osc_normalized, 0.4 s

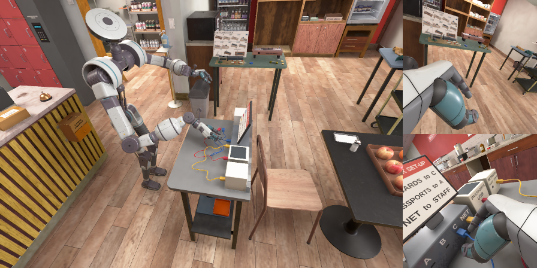R 808 -206 86, 77 32 -56, 38 -93 -1, 17, tips 21 32 153, 23 84 155, 8 55 89. L 615 420 195, 74 -6 -67, -9 -100 0, 17, tips 21 -32 153, 23 -84 155, 9 -54 92. Base. Camera 970 -1266 1023, -21 73 -65, 97 22 -6

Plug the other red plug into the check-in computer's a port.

[-0.202, 0.357, -0.068, -0.019, -0.009, 0.460, 0.72, 0.000, 0.000, 0.000, 0.000, 0.000, 0.000, 0.000, -0.001, 0.009, 0.000, 0.000, 0.000, 0.000, 0.000, 0.000, 0.73, 0.000, 0.000, 0.000, 0.000, 0.000, 0.000, 0.000, 0.000, 0.000, 0.000, 0.000, 0.000]
